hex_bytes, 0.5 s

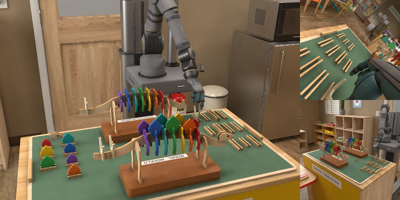R 209 566 1300, 0 100 0, 32 0 -95, 45, tips 13 0 105, 13 78 106, 5 36 62. Base. Camera 653, 0 39 92, 100 0 0

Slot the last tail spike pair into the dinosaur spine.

7FD80281380080080070C800800800800800800800800800800800800
